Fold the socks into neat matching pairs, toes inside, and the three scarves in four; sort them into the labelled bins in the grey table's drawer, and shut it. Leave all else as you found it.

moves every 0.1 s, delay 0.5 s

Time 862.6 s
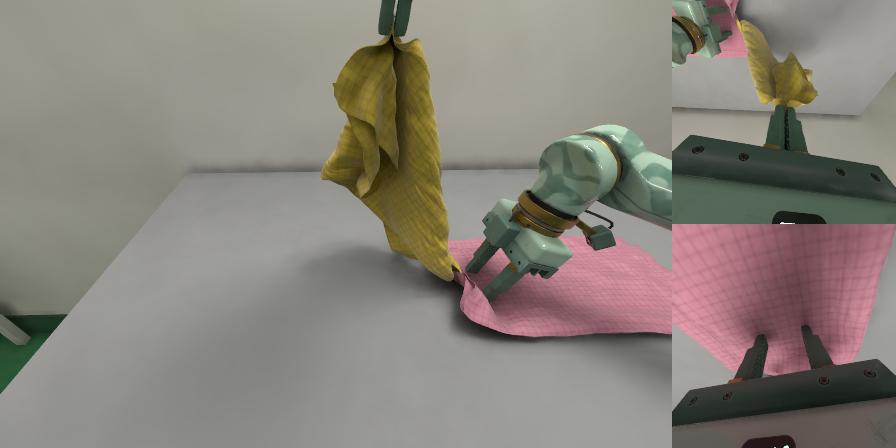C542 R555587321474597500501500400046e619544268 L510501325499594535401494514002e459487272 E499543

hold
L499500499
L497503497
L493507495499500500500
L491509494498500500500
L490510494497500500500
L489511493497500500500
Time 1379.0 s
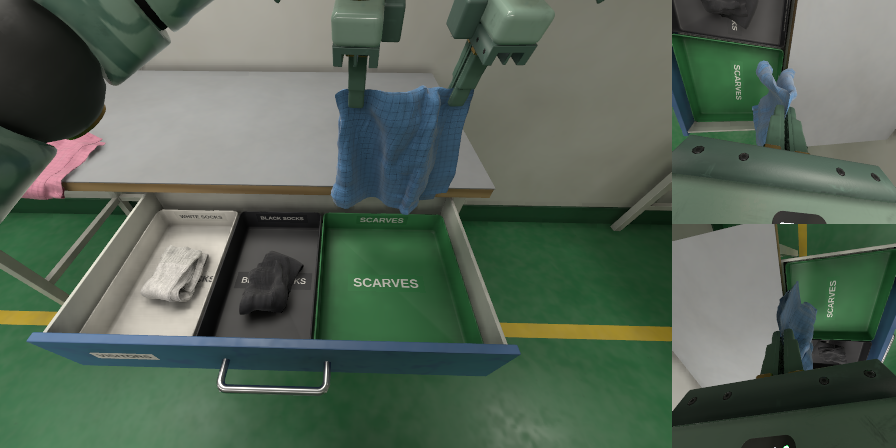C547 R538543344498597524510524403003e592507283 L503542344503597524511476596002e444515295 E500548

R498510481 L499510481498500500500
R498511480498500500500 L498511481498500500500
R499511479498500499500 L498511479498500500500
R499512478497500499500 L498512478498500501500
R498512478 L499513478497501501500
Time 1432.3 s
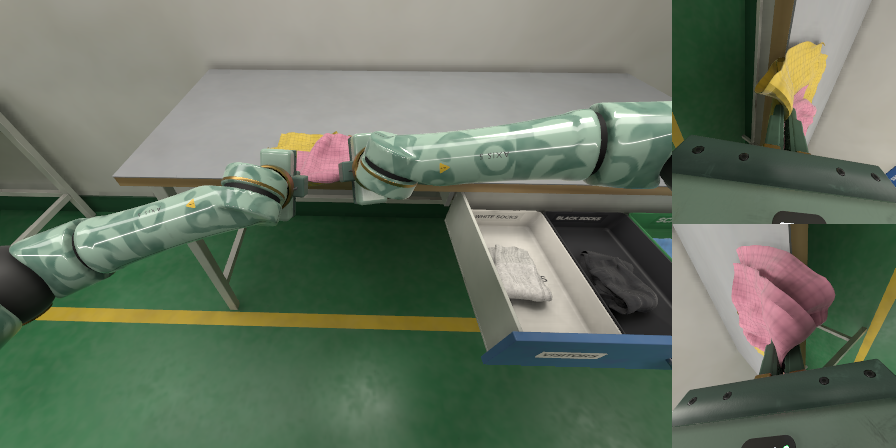C547 R505587361484563576512578438005e579531295 L475587357510553584506415553003e403568285 E500548

hold
hold
hold
hold
L500500499500500500508
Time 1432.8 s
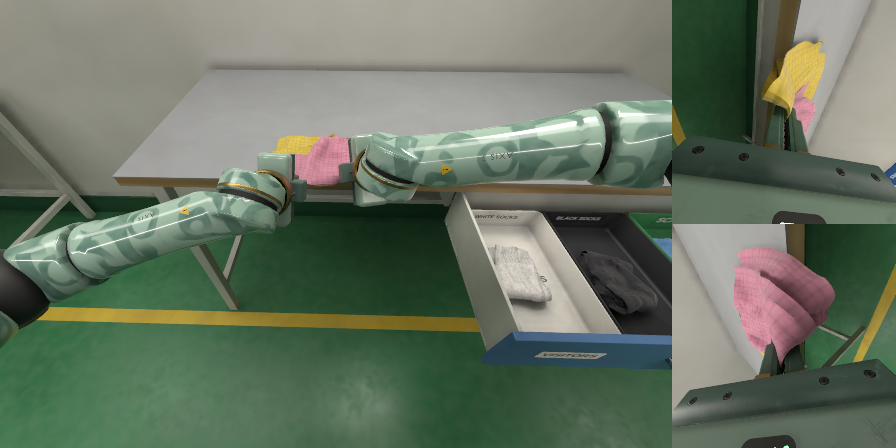C547 R505586359484563576512578438005e580530295 L475586354510553584506415553003e402568284 E500548

L500500499500500500516
L500500498
L501500498501500500514
L501502499
R500499499 L501503500502500499514
L501504501503500499500
L501505501502500500512
L501506503502500500500
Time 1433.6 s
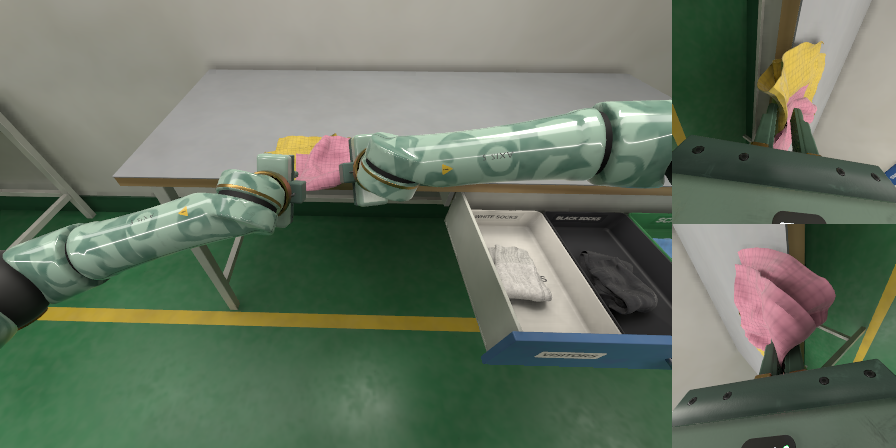C547 R505586359484563576512578438005e580530295 L475586353510553584506415553032e402569284 E500548

L501507506503500500512
L501507508503500500500
L501507508502500500504
L501504509
L501501511500500500504
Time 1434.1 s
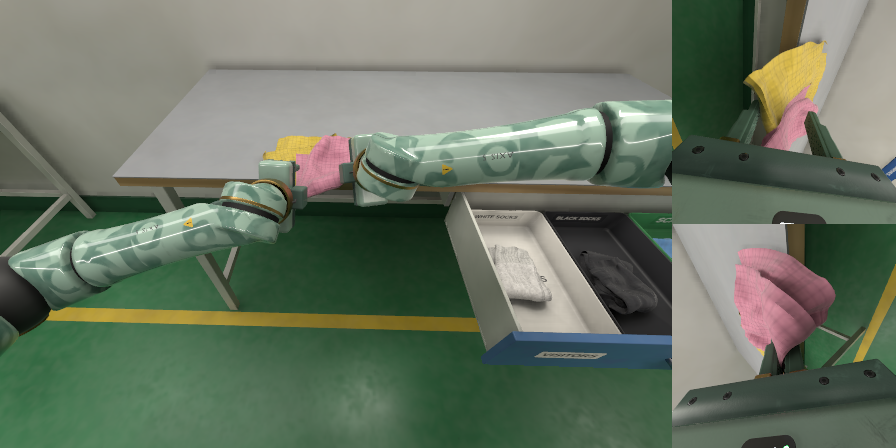C547 R505586359484563576512578438005e580530295 L475589354510550586506413550059e402571283 E500548

L501499512
L501499511501500500504
L501500511
L501500511
L501499506
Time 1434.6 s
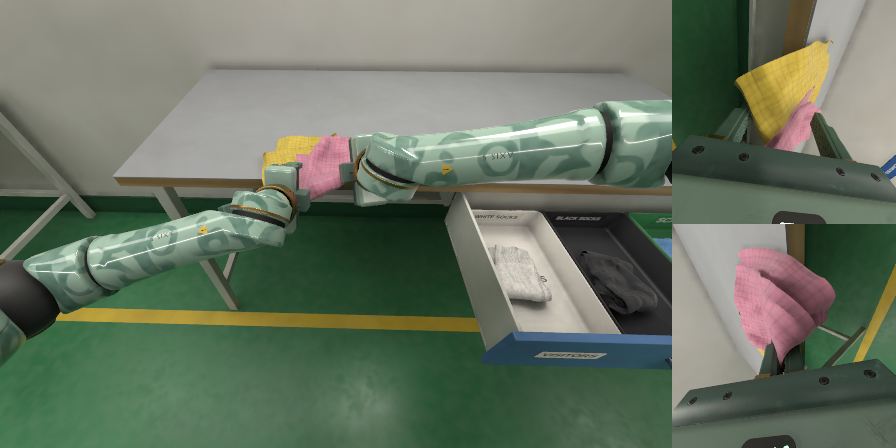C547 R505586359484563576512578438005e580530295 L476593359510547588506412547079e404572284 E500548

L500499501
hold
hold
L500499499499500499495
L501497499
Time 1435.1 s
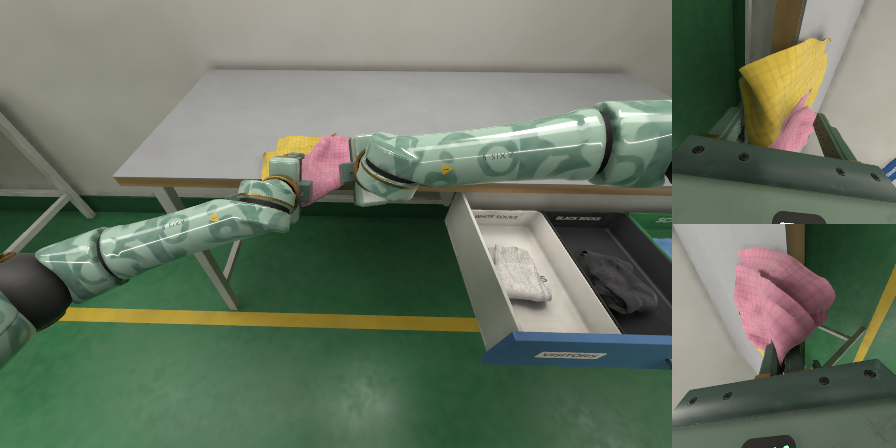C547 R505586359484563576512578438005e580530295 L476593366510546588506411546083e407571285 E500548

L501495499499500500490
L501494498
L501494498499500500494
L501494499
L501494499499500500494
L501495498
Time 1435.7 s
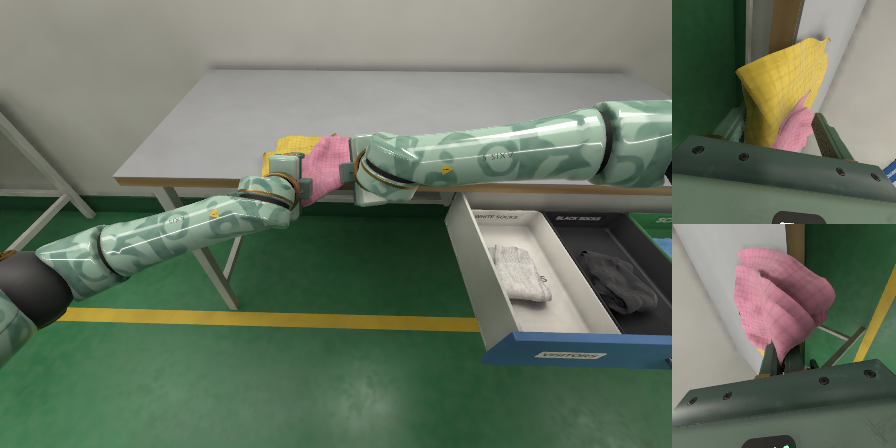C547 R505586359484563576512578438005e580530295 L477592366510547588505412547073e407570285 E500548

L500495498500500500494
L500496498
L501496498500500500494e498496502
L501495498
L501496498
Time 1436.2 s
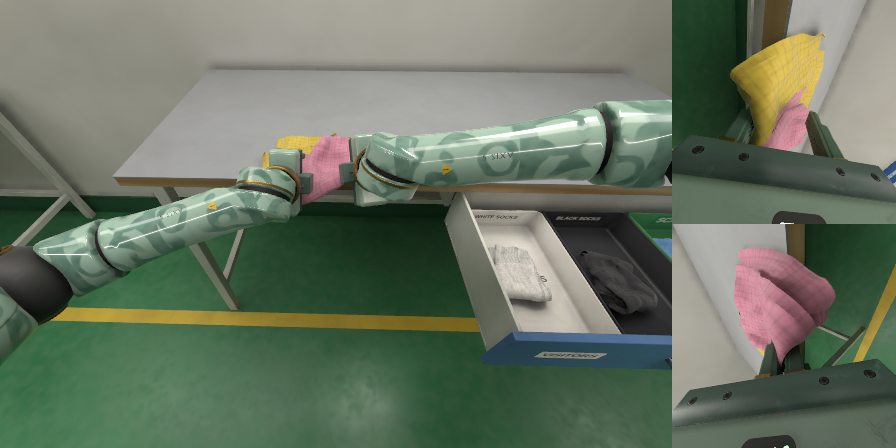C547 R505586359484563576512578438005e580530295 L477590365510549587505413549061e407569286 E500548

hold
hold
L500499499500500500494
hold
hold
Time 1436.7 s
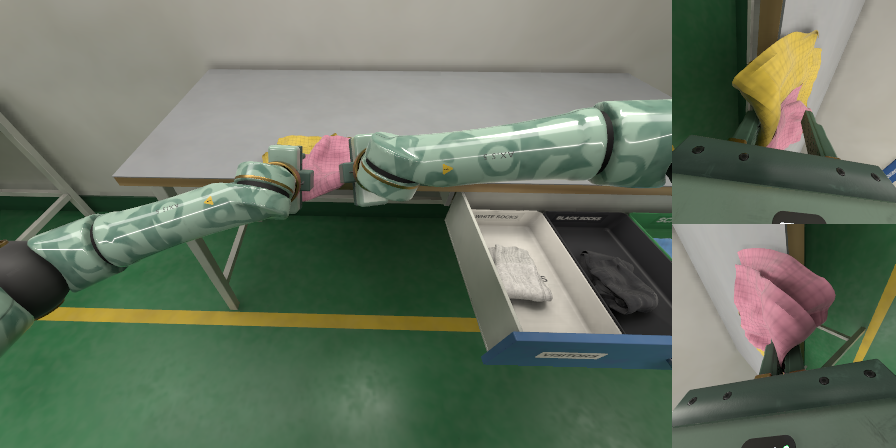C547 R505586359484563576512578438005e580530295 L477587364510549587505413549049e406567287 E500548

L500499499500500500493
hold
hold
L500499499501500500493
hold
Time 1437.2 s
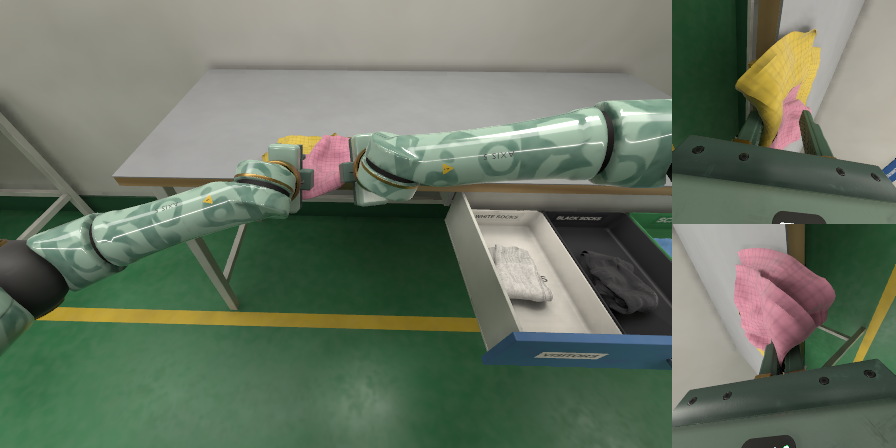C547 R505586359484563576512578438005e580530295 L478587364510549587505413549043e407567287 E500548

L501500498500500500492
L501500499
L500501499500500500491
hold
L500501499
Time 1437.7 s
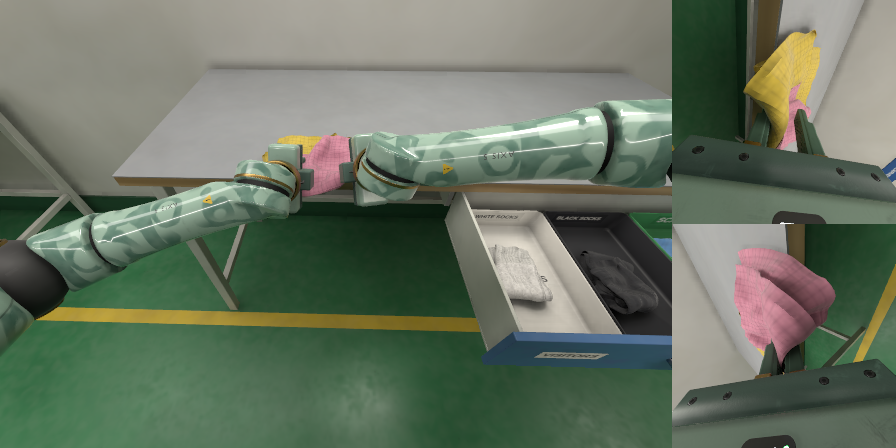C547 R505586359484563576512578438005e580530295 L478587364510549587505413548029e406567287 E500548

L500500500
hold
hold
L500499499500500500494
L500499499500500500494
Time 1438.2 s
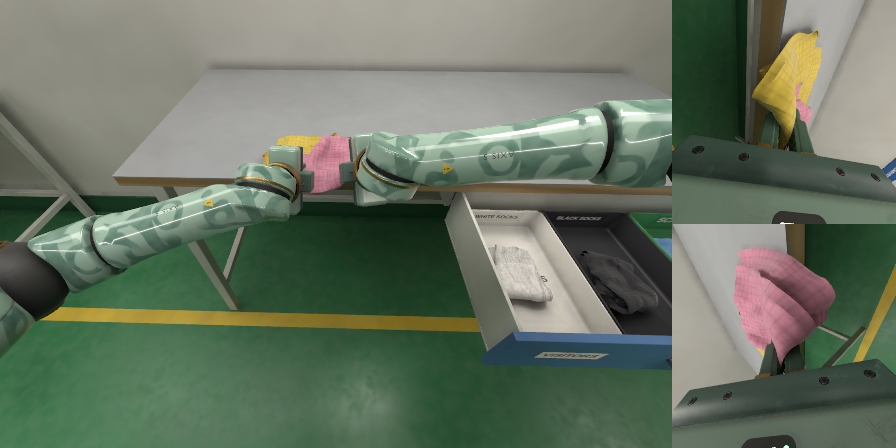C547 R505586359484563576512578438005e580530295 L478588363510549587505413548013e406568286 E500548

hold
hold
hold
hold
hold
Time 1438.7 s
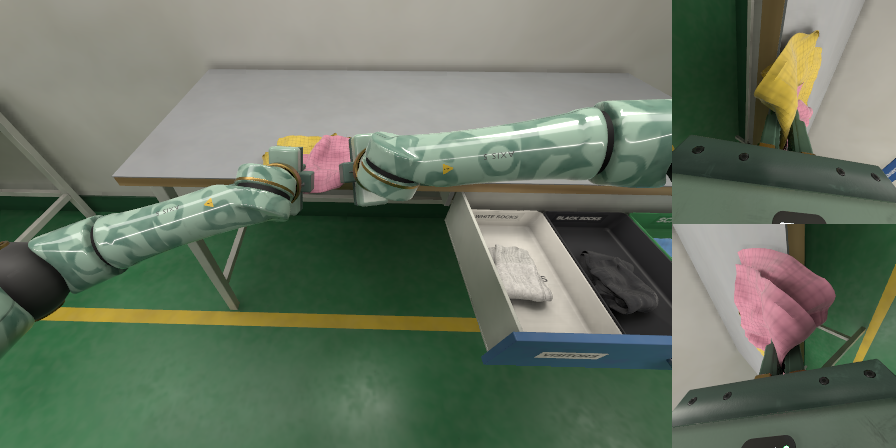C547 R505586359484563576512578438005e580530295 L478588364510549587505413549005e406568286 E500548

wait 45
R500496500499500500500 L500496500497500500500
R500493501 L500494499494500500500
R500491501498500500500 L501492499492500500500
R500490502498500500500 L501490499491500500500
R500489503498500501500 L500488500490500500500
R500488503497500500500 L499488501489500500500
R501486504495500500500 L500486502489500500500
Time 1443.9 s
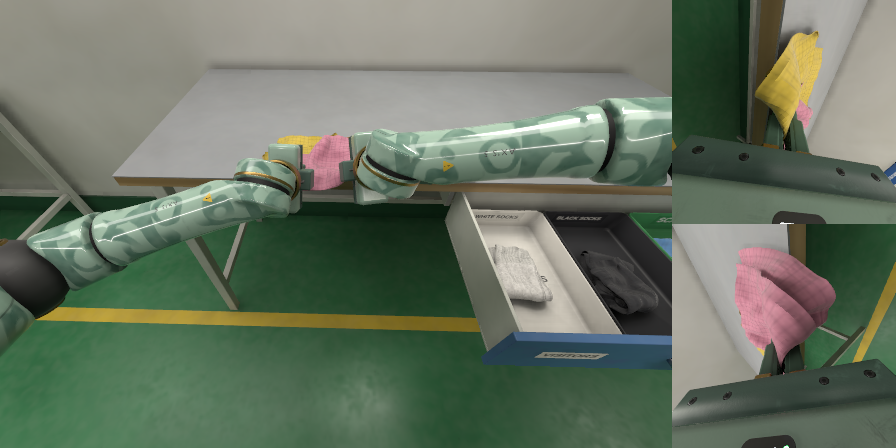C547 R505585359484564575512577437005e580529295 L478587364510553584505415552005e407566287 E500548

R500483505493500500500 L500484503490500501500
R500481506492500500500e494486499 L500482504490500501500
R499480507491500501500e493485499 L500481505490500500500
R499478506490500501500 L500480506490500500500
R500478506490499500500 L500480505490501500500
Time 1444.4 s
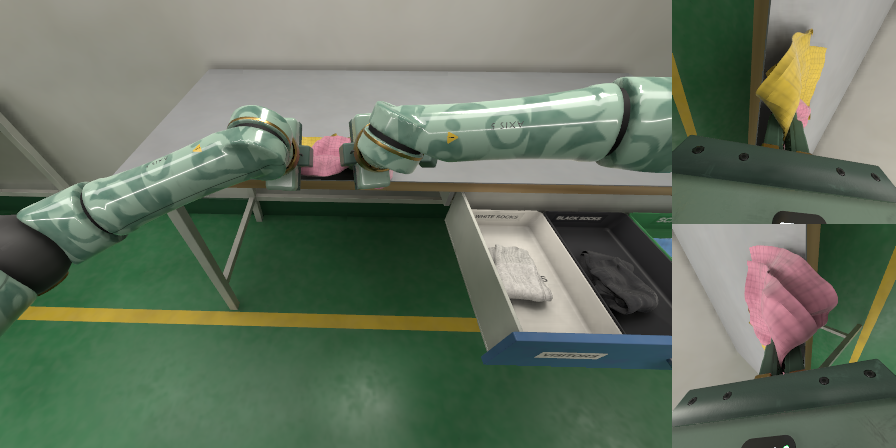C547 R505579362484568571512573433005e580526295 L478581364510568573505427568005e410559291 E500548

R500477505490499500500 L500478504490500500500
R500476503491500500500 L501477503491500500500
R500477502492500500500 L500477502492500500500
R500477502492500500500 L500477501492500500500
R500477500492500500500 L500477499492500500500
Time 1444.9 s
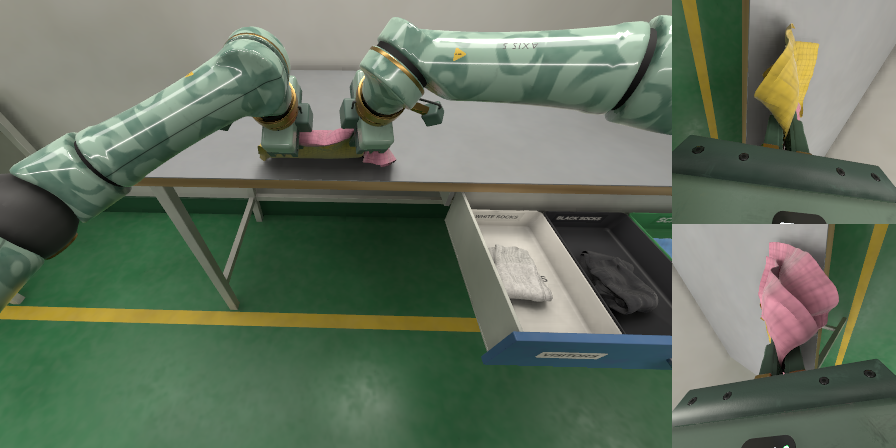C547 R505568365484580558512559420005e575519294 L478571367510581558506441581005e416548295 E500548

R500478498493500500500 L500478497493500500500
R499479496494500500500 L500480495494500500500
R499480493494500500500 L500481493494500500500
R500481491495500500500 L499482491495500501500
R500483490496500500500 L500483489495500501500
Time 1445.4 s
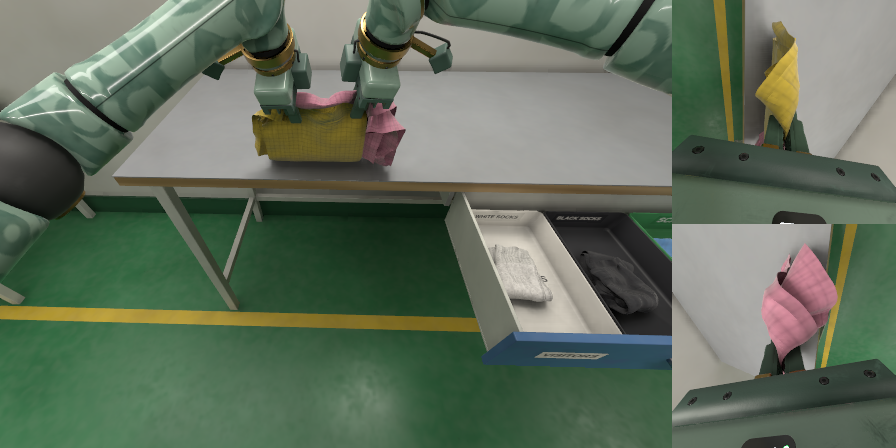C547 R505556367484589543512545411005e568513294 L478558369510590543506456590005e424537298 E500548

R500484489496500500500 L501484488495500500500
R500486489496499500500 L500485488496500500500
R500487489496500500500 L499488488497500500500
R500489490497500500500 L499490490497500500500
R500494494 L500494494
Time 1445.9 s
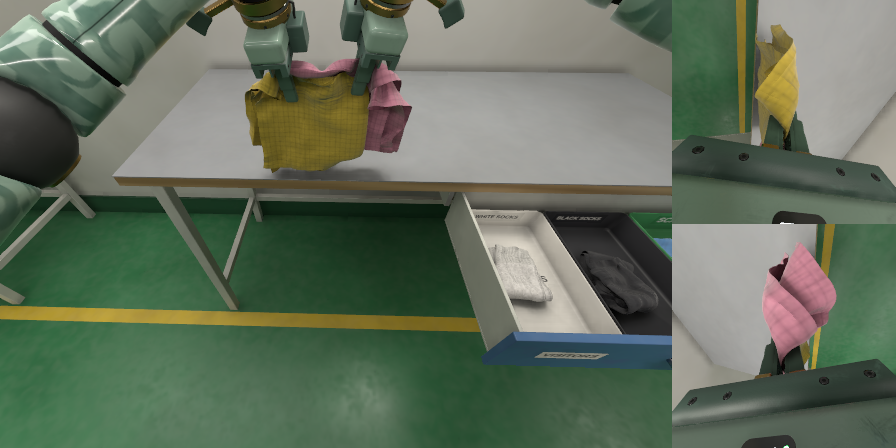C547 R505545363484593533512535407005e563507293 L478548365510594533506466594005e428528298 E500548

R500498497499500500500
hold
hold
hold
hold
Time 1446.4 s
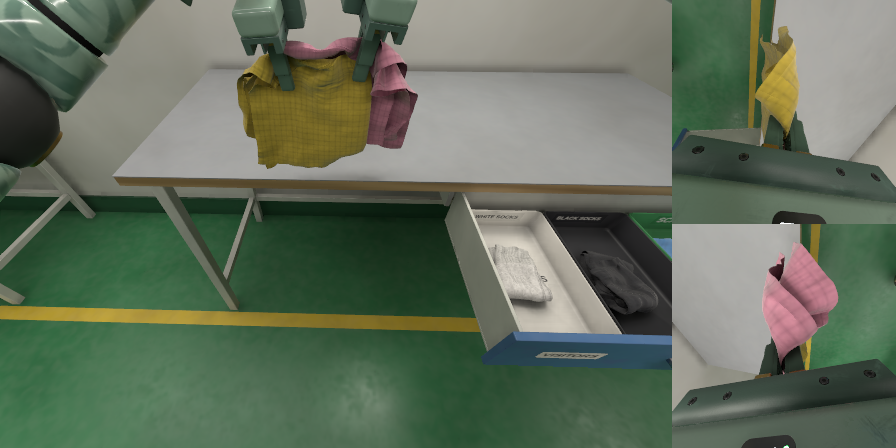C547 R505540359484595528512530405005e562504291 L478543360510596528506472596005e428523297 E500548

hold
hold
hold
hold
hold
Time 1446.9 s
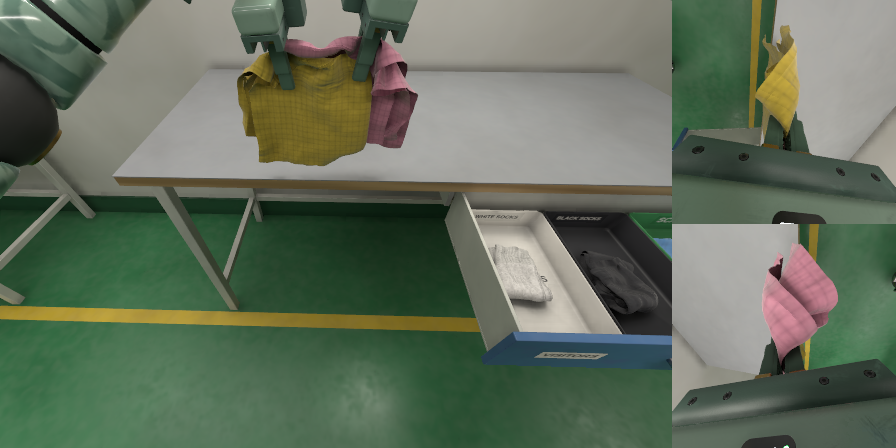C547 R505540358484595527512529405005e562504291 L478543360510596527506472596005e428523297 E500548

hold
hold
hold
hold
hold
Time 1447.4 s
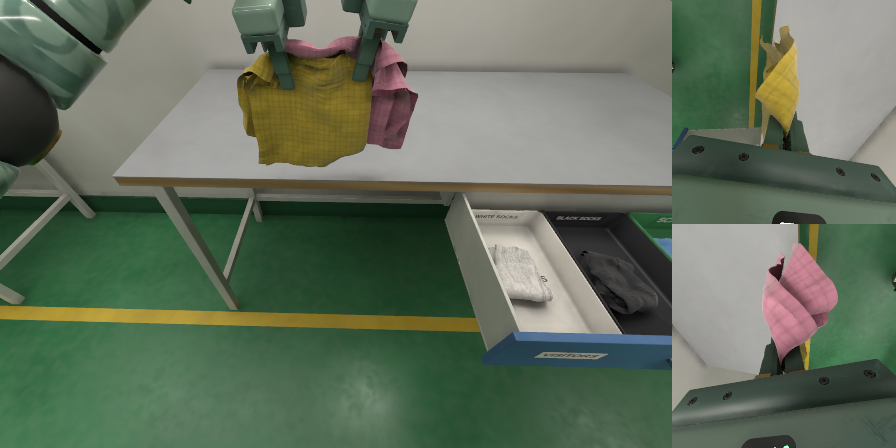C547 R505540358484595527512529405005e562504291 L478543360510596527506472596005e428523297 E500548

hold
hold
hold
hold
hold
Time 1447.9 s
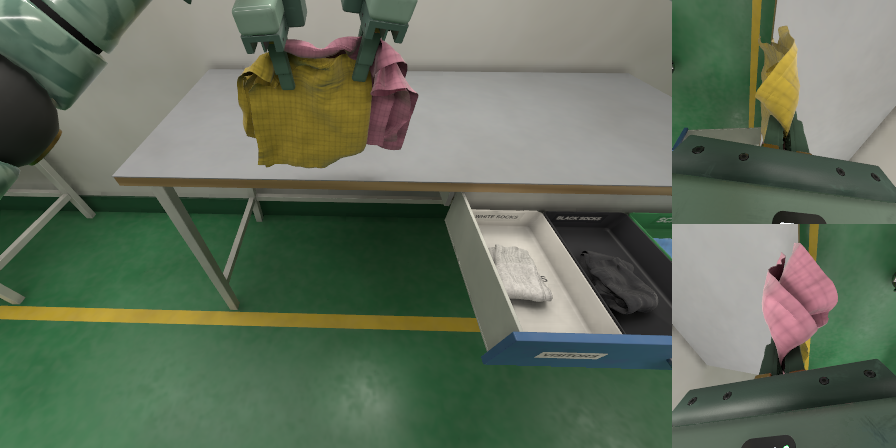C547 R505540358484595527512529405005e562504291 L478543360510596527506472596005e428523297 E500548

hold
hold
hold
hold
hold
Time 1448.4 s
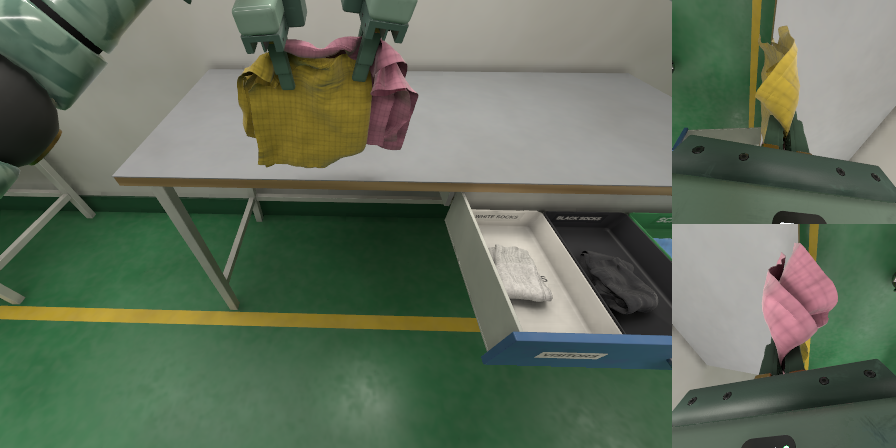C547 R505540358484595527512529405005e562504291 L478543360510596527506472596005e428523297 E500548

hold
B500499500
B500498500
B500497500
B500496500
B500496500
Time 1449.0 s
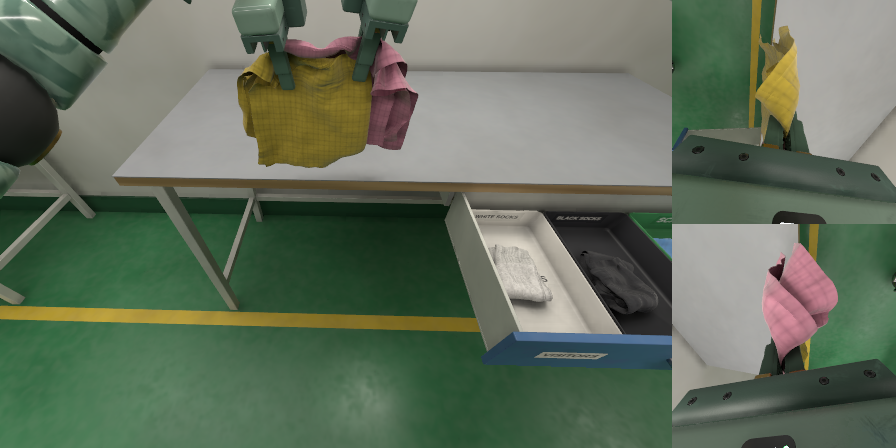C547 R505540358484595527512529405005e562504291 L478543360510596527506472596005e428523297 E500548

B500495500
B500494500
B500493500
B500492500
B500492500
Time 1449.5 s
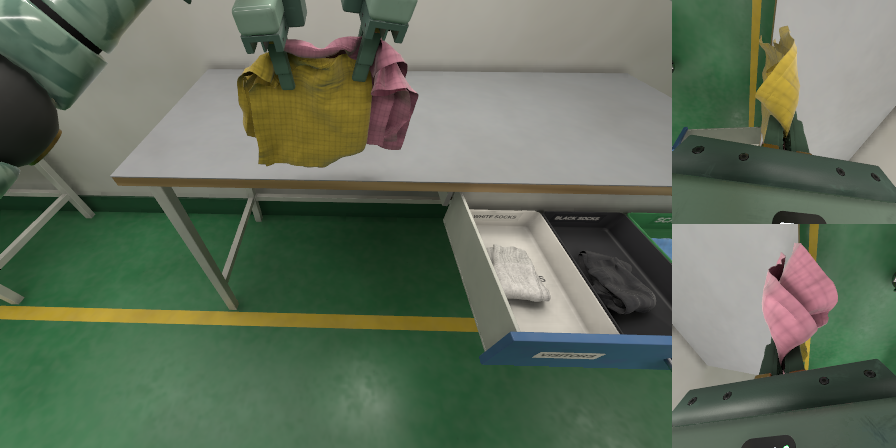C547 R505540358484595527512529405005e562504291 L478543360510596527506472596005e429523297 E500548

B500492500
B500491500
B500490500
B500490499
B499490499
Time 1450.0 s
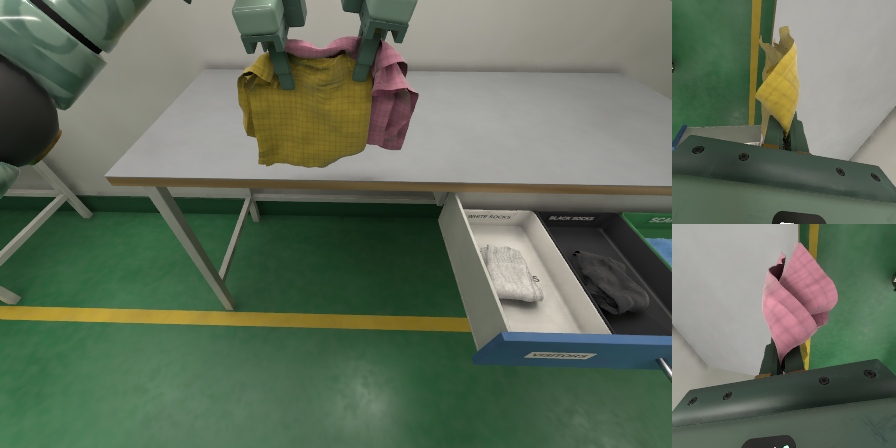C547 R505540358484595527512529405005e563504291 L478543360510596527506472596005e429523297 E500548

B499490500
B500489500
B500489500
B500489500
B500490500
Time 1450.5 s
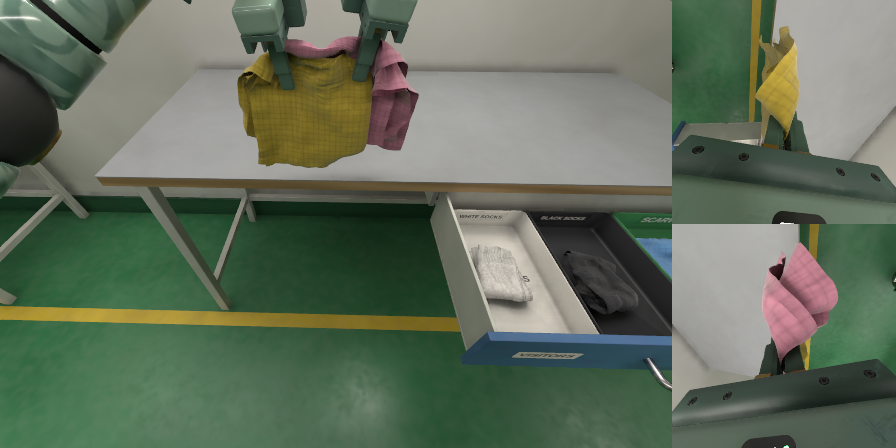C547 R505540358484595527512529405005e563504291 L478543360510596527506472596005e429523297 E500548

B500490500
B500490500
B500490500
B500490500
B500491500
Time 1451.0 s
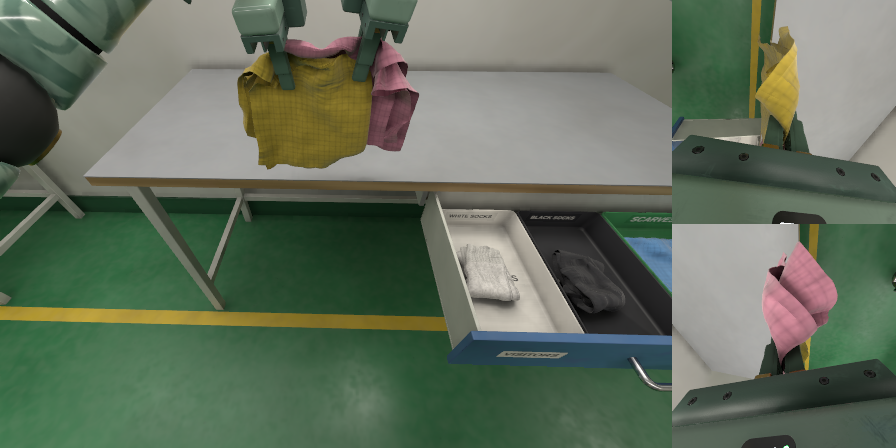C547 R505540358484595527512529405005e563504291 L478543360510596527506472596005e429523297 E500548

B500492500
B500492500
B500492500
B500493499
B500494499
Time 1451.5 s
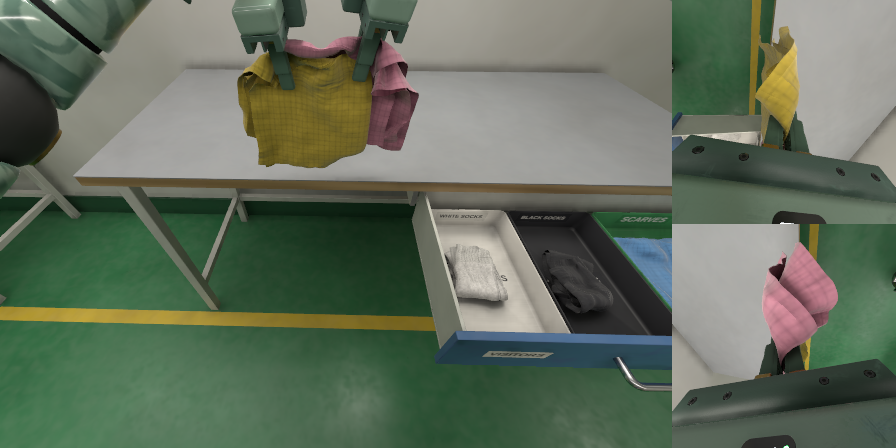C547 R505540358484595527512529405005e563504291 L478543360510596527506472596005e429523297 E500548

B500495500
B500496501
B500496500
hold
B500498500
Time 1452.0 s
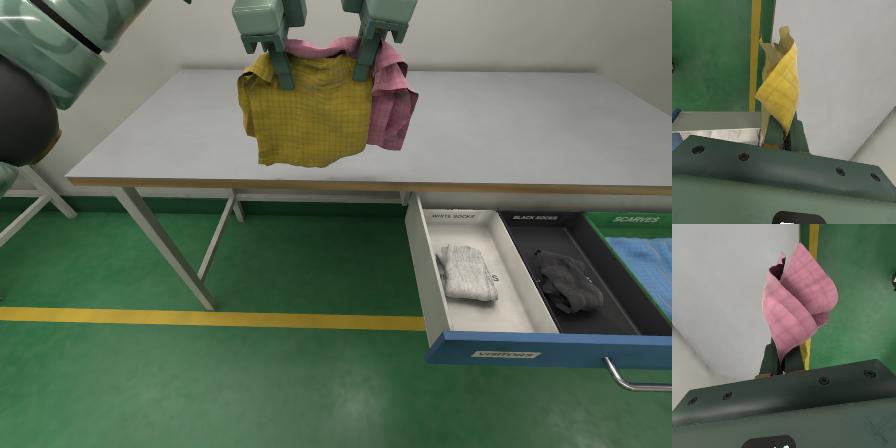C547 R505540358484595527512529405005e562504291 L478543360510596527506472596005e429523297 E500548

hold
hold
hold
B500498500
B500497500
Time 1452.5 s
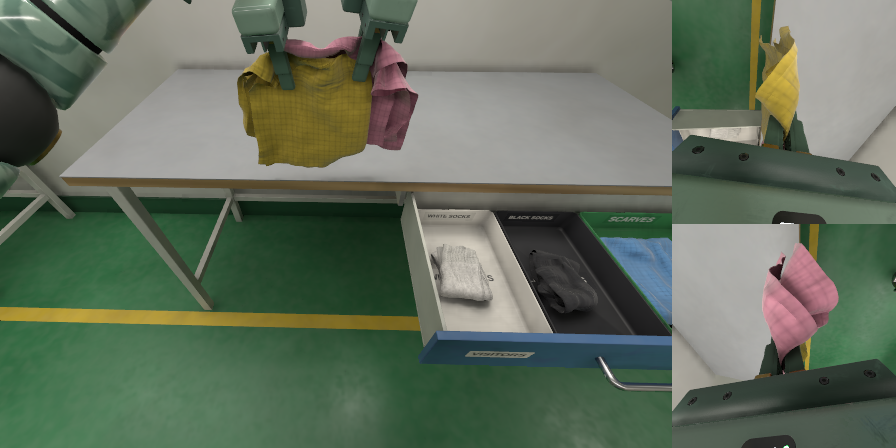C547 R505540358484595527512529405005e562504291 L478543360510596527506472596005e428523297 E500548

B500497500
B500496500
B500495500
B500494500
B499493500
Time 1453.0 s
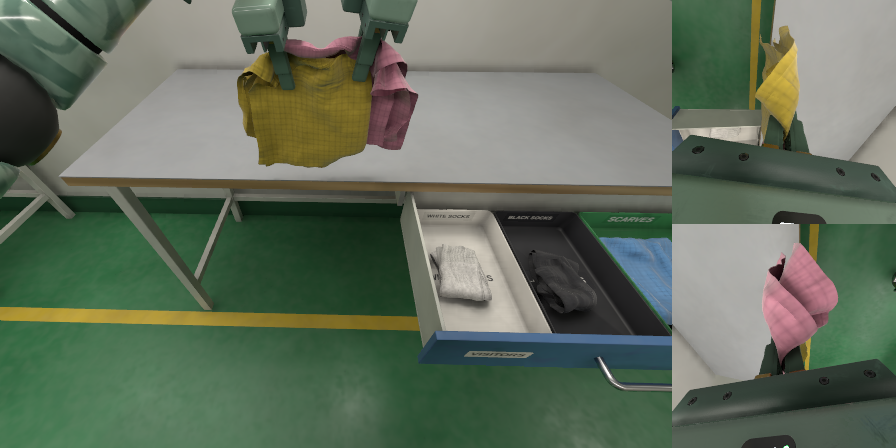C547 R505540358484595527512529405005e562504291 L478543360510596527506472596005e429523297 E500548

B499493500
B500492500
B500492499
B500491500
B500490500
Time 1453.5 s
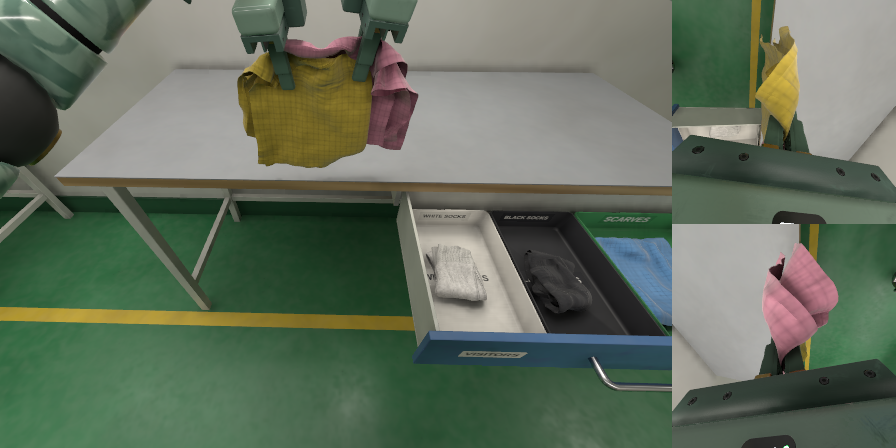C547 R505540358484595527512529405005e563504291 L478543360510596527506472596005e429523297 E500548

B500490500
B500490500
B500490500
B500490500
B500490499
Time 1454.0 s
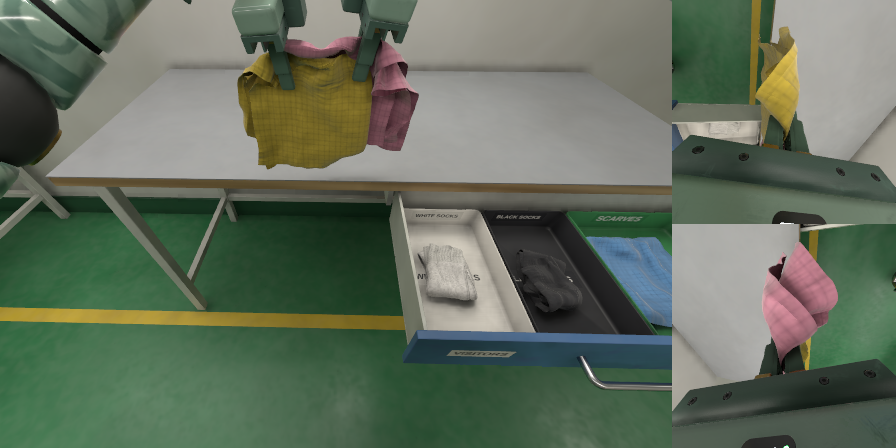C547 R505540358484595527512529405005e563504291 L478543360510596527506472596005e429523297 E500548

B500489499
B500489500
B500489500
B500490500
B500490500
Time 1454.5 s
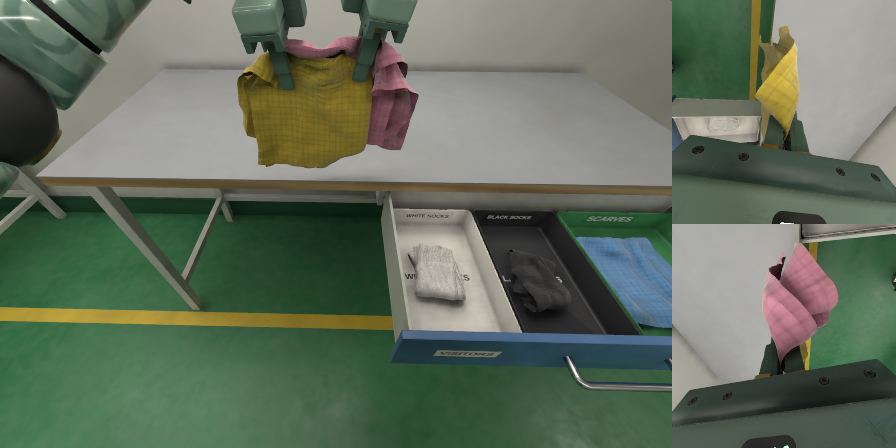C547 R505540358484595527512529405005e563504291 L478543360510596527506472596005e429523297 E500548

B500491500
B500491500
B500491500
B500492500
B500493500
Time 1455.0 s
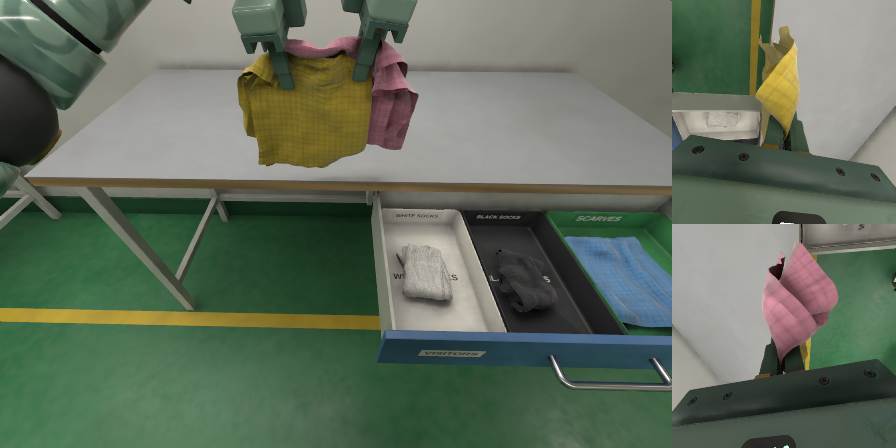C547 R505540358484595527512529405005e563504291 L478543360510596527506472596005e429523297 E500548

B499493500
B499494500
B500495500
B500495500
B500496500
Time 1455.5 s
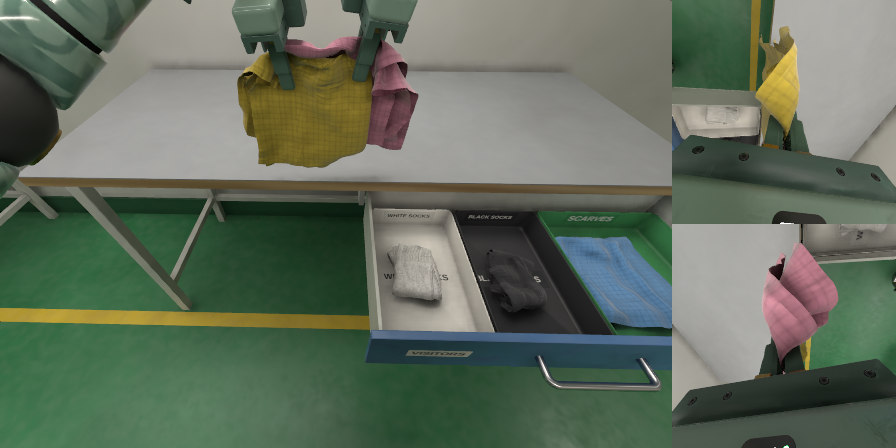C547 R505540358484595527512529405005e562504291 L478543360510596527506472596005e429523297 E500548

B500497500
hold
B500499500
hold
B500499500
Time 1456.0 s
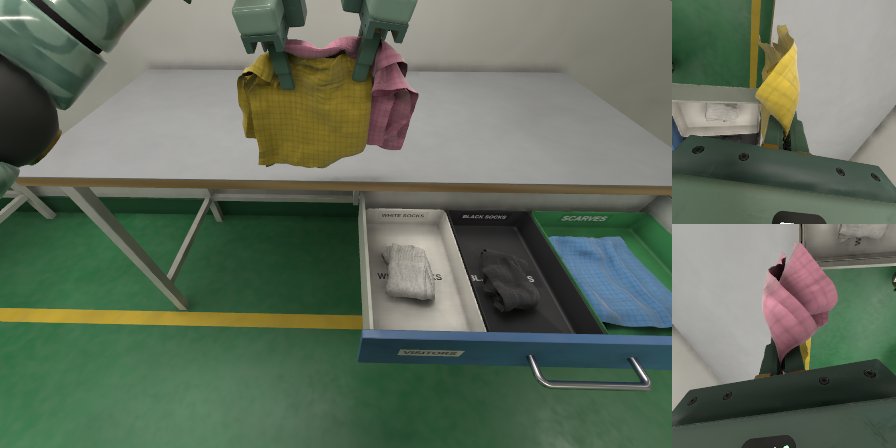C547 R505540358484595527512529405005e562504291 L478543360510596527506472596005e429523297 E500548

B500498500
B500498500
B500497500
B500496500
B500495500
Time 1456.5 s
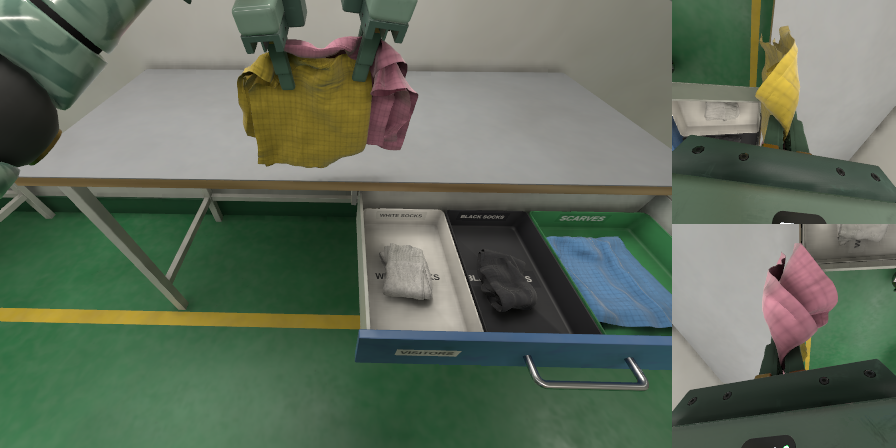C547 R505540358484595527512529405005e562504291 L478543360510596527506472596005e428523297 E500548

B500494499
B500493500
B500493500
B500493500
B500492500
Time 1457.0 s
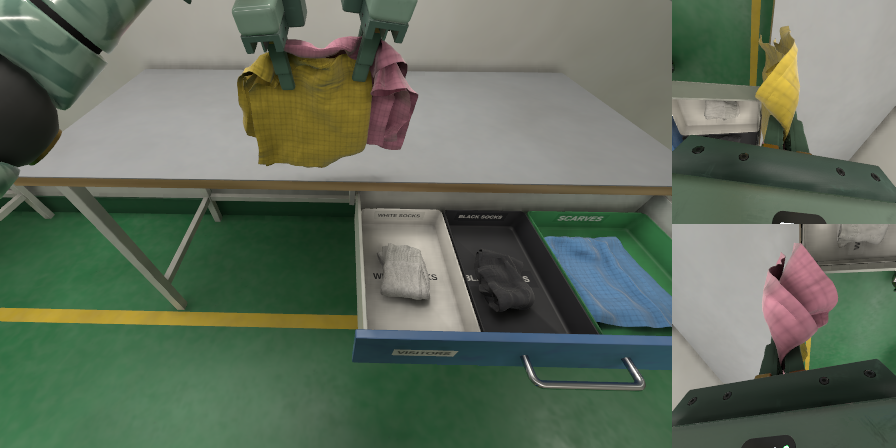C547 R505540358484595527512529405005e562504291 L478543360510596527506472596005e429523297 E500548

B500491500
B500490500
B500490500
B500490500
B500490499
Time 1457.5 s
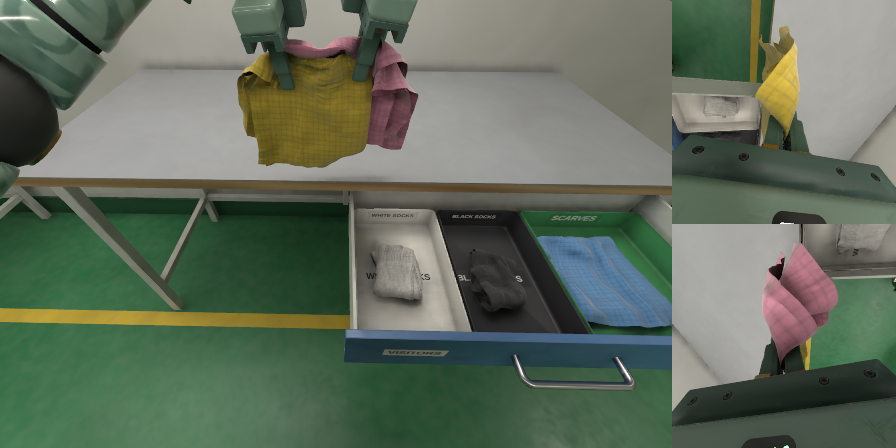C547 R505540358484595527512529405005e563504291 L478543360510596527506472596005e429523297 E500548

B500490499
B500490500
B500489500
B500489500
B499490500
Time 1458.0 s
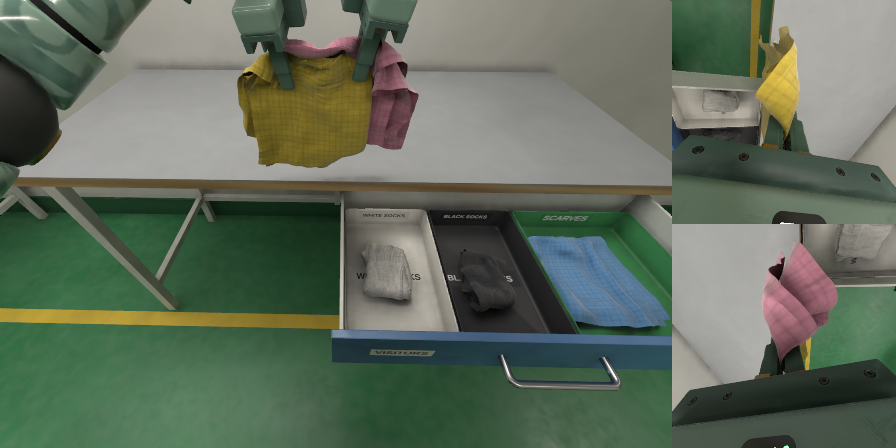C547 R505540358484595527512529405005e563504291 L478543360510596527506472596005e429523297 E500548

B499490500
B500490500
B500490500
B500491500
B500491500
